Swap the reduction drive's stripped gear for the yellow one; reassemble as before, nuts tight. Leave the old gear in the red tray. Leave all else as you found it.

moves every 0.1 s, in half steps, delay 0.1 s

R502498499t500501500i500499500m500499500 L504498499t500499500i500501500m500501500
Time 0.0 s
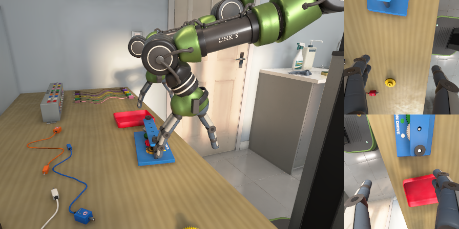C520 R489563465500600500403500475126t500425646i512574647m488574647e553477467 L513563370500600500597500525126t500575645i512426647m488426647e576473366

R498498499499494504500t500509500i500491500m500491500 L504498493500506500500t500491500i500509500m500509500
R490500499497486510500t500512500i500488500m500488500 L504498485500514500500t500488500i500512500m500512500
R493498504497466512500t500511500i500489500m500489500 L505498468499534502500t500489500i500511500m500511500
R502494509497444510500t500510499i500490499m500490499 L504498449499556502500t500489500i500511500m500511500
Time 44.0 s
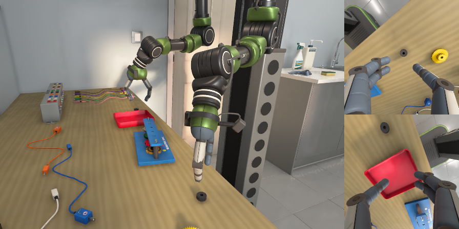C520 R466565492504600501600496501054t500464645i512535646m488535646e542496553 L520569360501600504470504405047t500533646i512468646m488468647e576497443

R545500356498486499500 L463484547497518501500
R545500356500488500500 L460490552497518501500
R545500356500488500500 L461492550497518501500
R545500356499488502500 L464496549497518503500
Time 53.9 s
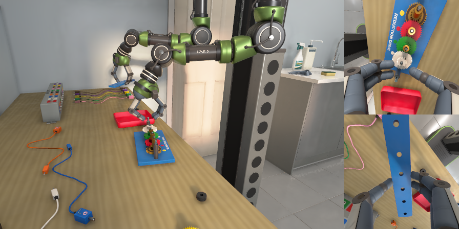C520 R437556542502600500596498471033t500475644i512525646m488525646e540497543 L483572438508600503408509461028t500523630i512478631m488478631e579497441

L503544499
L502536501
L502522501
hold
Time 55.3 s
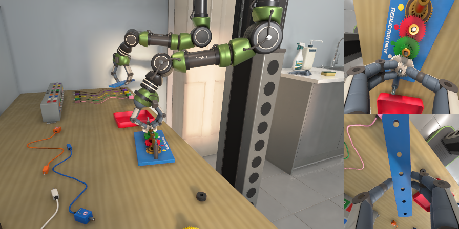C520 R437556542502600500596498471033t500475644i512525646m488525646e540497543 L483579438508600503408509461014t500516630i512485631m488485631e578497441

Lt500497497i500502498m500502498
Lt500495496i500503497m500504497
Li500504498
L500490500m500505498
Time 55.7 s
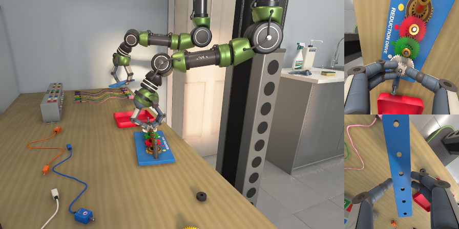C520 R437556542502600500596498471033t500475644i512525646m488525646e540497543 L483579438508600503408509461013t500515629i512485630m488485631e578497441

L500474500
L501456498
L501440498
L503434493500498500500
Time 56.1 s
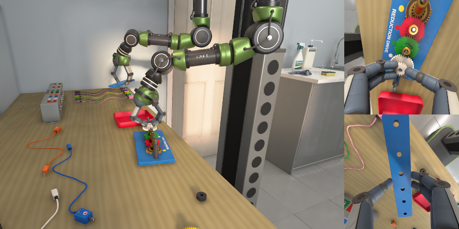C520 R437556542502600499596498471033t500475644i512525646m488525646e540497543 L483575438508600503408509461013t500515629i512485630m488485631e579497441

L507434481500494500500
L516448452500486500500
Rt500518494i500481494 L527466413500476500500
L537482378500466500500
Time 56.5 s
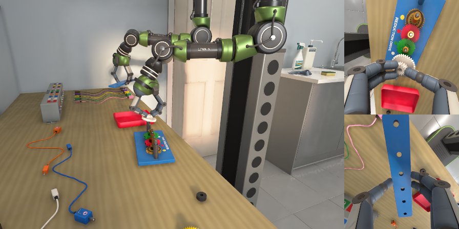C520 R437556542502600499596498471033t500475644i512525646m488525646e539497543 L483566435508600503409508458012t500514628i512485630m488485631e581497441

L544492353500460500500
L548498339500456500500
L550500331498454499500t500497500i500505498m500505497
L550500329498452499500
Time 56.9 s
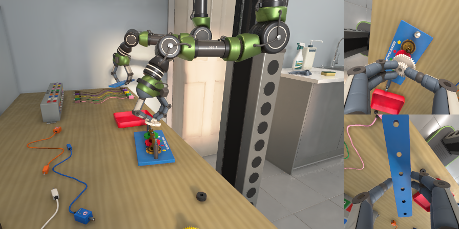C520 R437556542502600499596498471033t500475645i512525646m488525646e540497543 L489564415507600506419509442011t500514628i512485630m488485631e583497443

L551500328498452499500
L550498329498452499500
L550498331498454499500
L546506347498458499500
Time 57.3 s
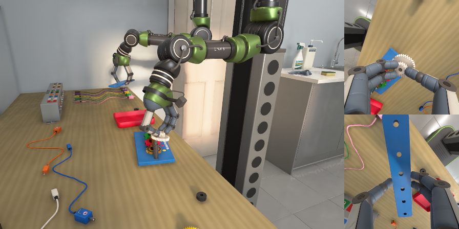C520 R437556542502600499596498471033t500475645i512525646m488525646e540497543 L497564385505600508439509421012t500514629i512485631m488485631e576497442

L538518374498466499500
L529534410498476499500
L516550446498486499500
L508562473498492499500
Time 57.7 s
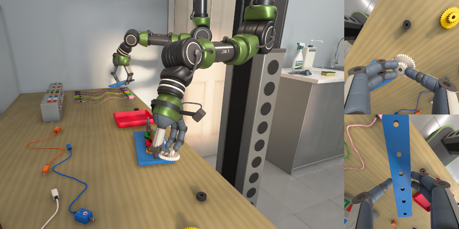C520 R437556542502600500596498471033t500475645i512525646m488525646e540497543 L503568366504600509454509412012t500514629i512486631m488485631e570497436

L505568489
L503566497
L503562499
L502548501
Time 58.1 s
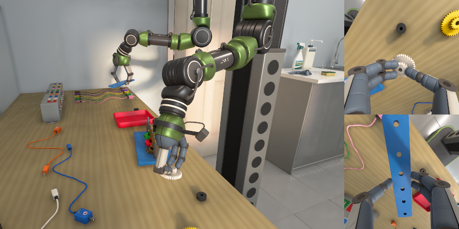C520 R437556542502600500596498471033t500475645i512525646m488525646e540497543 L503578364504600508456509410012t500514629i512486631m488485631e567497433

L502530501
hold
hold
hold
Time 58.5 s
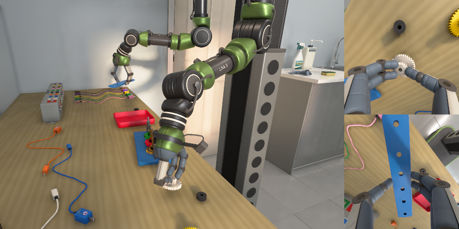C520 R437556542502600500596498471033t500475645i512525646m488525646e540497543 L503583364504600508456509410012t500514629i512486631m488485631e566496433

hold
L502506501508500497500
L500514500517500492500
L501522498526500486500
L501528498532500484500
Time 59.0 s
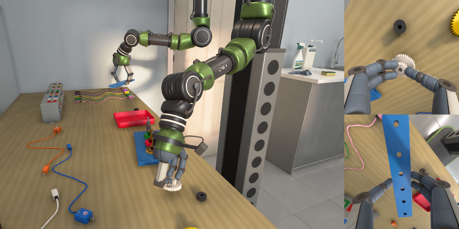C520 R437556542502600500596498471033t500475645i512525646m488525646e540497543 L503585364506599513457514411012t500514629i512486631m488485631e563496429

L501526498528500487500
L502522501519500491500
L502514501
Lt500498499i500505496
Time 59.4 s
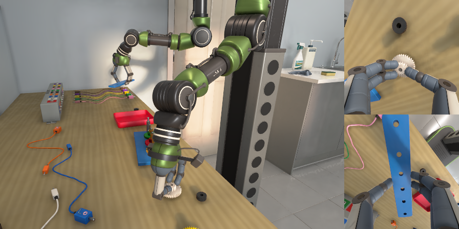C520 R437556542502600500596498471033t500475645i512525646m488525646e540497543 L503589364513596527458530414012t500514629i512486631m488485631e557494422

hold
hold
hold
Lt500498500i500504498
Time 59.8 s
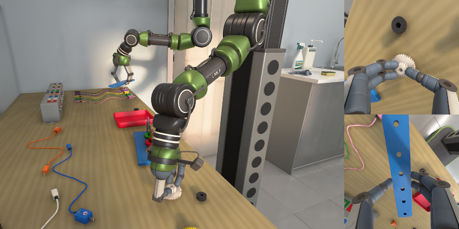C520 R438556542502600500596498471033t500475645i512525646m488525646e540497543 L504589364513595527458530414012t500515629i512486630m488486631e556493421

Lt500499500i500502498m500503498
L502500501500498500500i500501500m500501500
L501496503t500501500i500499500m500499500
L503480503t500502500i500498500m500498500
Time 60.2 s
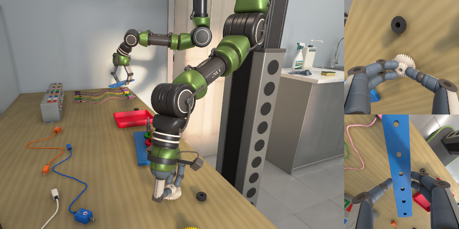C520 R437556542502600500596498471033t500475645i512525646m488525646e540497543 L503589364513595527459530414013t500515629i512485631m488485631e556493421

L501458503500502500500t500504500i500496500m500496500
L499422506
L497394516499506502500t500503500
L490396550497516503500
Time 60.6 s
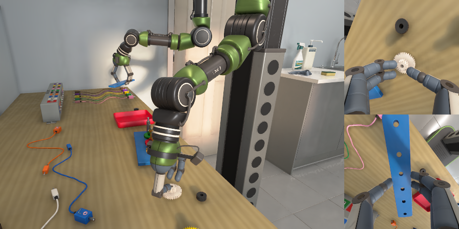C520 R437556542502600500596498471033t500475645i512525646m488525646e540497543 L503582364513595527458530414020t500519629i512482631m488482631e559495425

L478416589494526504500
L467448628490538507500
L459474651488546508500
L457490663489550510500
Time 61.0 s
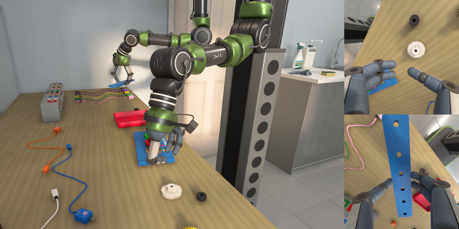C520 R437556542502600500596498471033t500475645i512525646m488525646e540497543 L499570377514597521446526420022t500520629i512481631m488481631e568497436

L456496667489550510500
L455500669490550513500
L456500667491550514500
L459502660493548515500
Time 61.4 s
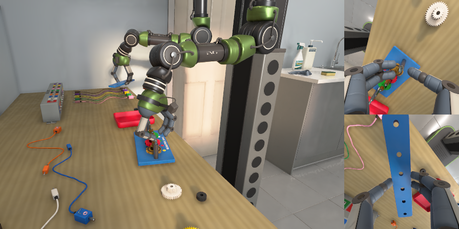C520 R437556542502600500596498471033t500475645i512525646m488525646e540497543 L493569400514598511427518434022t500520629i512481631m488481631e575497441

L463500646494544513500
L472500617498536510500
L477500587498526508500
L487500551
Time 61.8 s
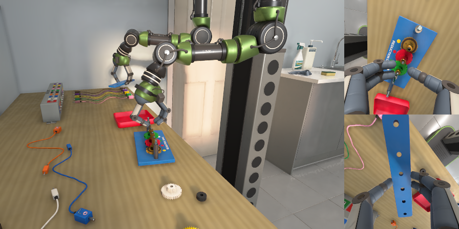C520 R437556542502600500596498471033t500475645i512525646m488525646e539497543 L486569424509599504412510454022t500520629i512481631m488481631e581497441

hold
hold
L501500503
hold
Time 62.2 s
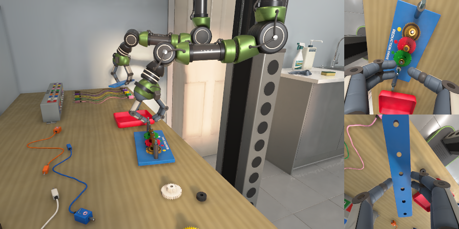C520 R437556542502600500596498471033t500475645i512525646m488525646e539497543 L485569429508600503409509458022t500520629i512481631m488481631e581497441

hold
L502510501
L502522501
L502536501
L502544501
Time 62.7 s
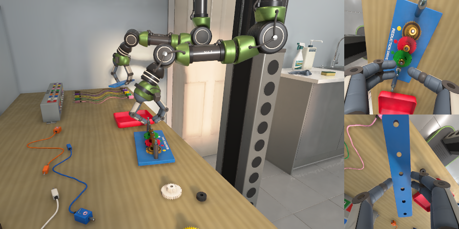C520 R437556542502600500596498471033t500475645i512525646m488525646e540497543 L485572429508600504410509458022t500520629i512481631m488481631e581497441

L502544501
L502538501
hold
L503512499
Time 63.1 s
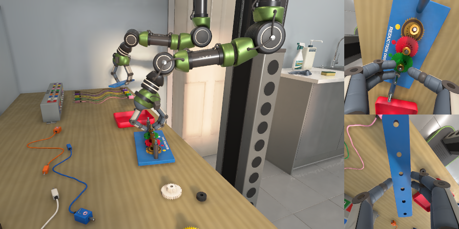C520 R437556542502600500596498471033t500475645i512525646m488525646e540497543 L485578429508600504410509458022t500520629i512481631m488481631e579497441

hold
hold
hold
Lt500496500i500504500m500505499
Lt500495500i500505500
